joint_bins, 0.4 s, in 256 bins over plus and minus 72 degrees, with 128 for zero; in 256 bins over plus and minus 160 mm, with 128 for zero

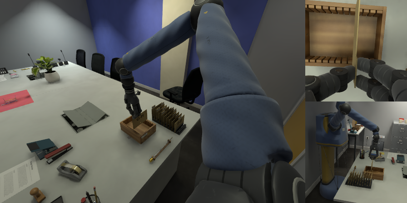R joints -44 137 25 108 -58 22 -44, 707 -463 960, -5 -6 -100, -99 -9 6, 0, tips 0 -10 176, 15 8 178, -15 7 178. Torso joints 650. Base. Head -44 31. Camera 120 -70 1489, 61 -60 -52, -70 -72 0

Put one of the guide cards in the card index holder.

125 129 128 128 129 127 129 0 128 128 128 128 128 128 128 128 128 128 128 128 128 128 128
